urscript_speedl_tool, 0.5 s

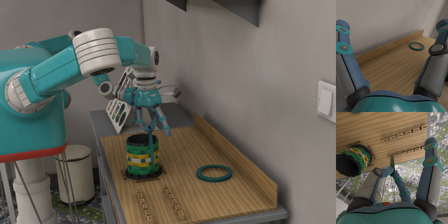R -73 432 1273, 1 100 0, -74 1 -67, 0, tips 0 -4 123, 82 0 119, 0 6 123, -84 0 118. L -82 480 1749, 89 14 -43, -22 -70 -68, 126, tips 0 94 109, 92 0 111, 0 -94 110, -95 0 109. Base. Camera 1492, -1 29 96, 100 4 0

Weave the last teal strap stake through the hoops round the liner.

speedl(in_tool([-0.199, -0.054, -0.065, 0.00, 0.00, -0.59]), a=5) # right
rq_move(255) # right
set_thumb([0.000, 0.000, 0.000]) # right
set_index([-0.002, 0.000, 0.001]) # right
set_middle([0.000, 0.000, 0.000]) # right
set_ring([0.000, 0.000, 0.000]) # right
speedl(in_tool([0.000, 0.000, 0.000, 0.00, 0.00, 0.00]), a=5) # left
rq_move(0) # left
set_thumb([0.000, 0.000, 0.000]) # left
set_index([0.000, 0.000, 0.000]) # left
set_middle([0.000, 0.000, 0.000]) # left
set_ring([0.000, 0.000, 0.000]) # left
set_base([0.000, 0.000, 0.000])
